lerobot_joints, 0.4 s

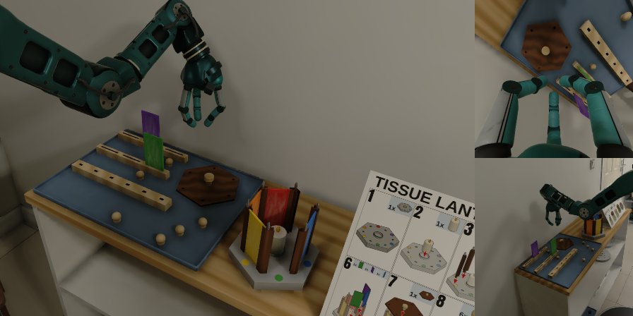R joints 26 42 72 -40 -102 -116, 508 -291 187, -4 2 -100, 24 97 1, 24, tips 0 -20 153, 17 10 152, -18 10 153. Torso joints 725. Base. Camera -337 -365 668, 82 -3 -57, 2 -100 8
{"j1.pos": 26.5, "j2.pos": 41.6, "j3.pos": 71.7, "j4.pos": -40.0, "j5.pos": -101.9, "j6.pos": -116.1, "grip.pos": 16, "thumb_x.pos": 0.0, "thumb_y.pos": -20.0, "thumb_z.pos": 152.7, "index_x.pos": 17.1, "index_y.pos": 9.9, "index_z.pos": 152.3, "middle_x.pos": -17.7, "middle_y.pos": 10.2, "middle_z.pos": 152.6, "t1.pos": 724.6, "forward.pos": 0.0, "left.pos": 0.0, "turn_left.pos": 0.0}

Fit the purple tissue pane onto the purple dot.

{"j1.pos": 13.5, "j2.pos": 47.5, "j3.pos": 57.5, "j4.pos": -39.2, "j5.pos": -96.1, "j6.pos": -108.9, "grip.pos": 16, "thumb_x.pos": 0.0, "thumb_y.pos": -20.2, "thumb_z.pos": 152.7, "index_x.pos": 17.3, "index_y.pos": 9.8, "index_z.pos": 152.3, "middle_x.pos": -18.1, "middle_y.pos": 9.7, "middle_z.pos": 152.9, "t1.pos": 724.7, "forward.pos": 0.0, "left.pos": 0.0, "turn_left.pos": 0.0}
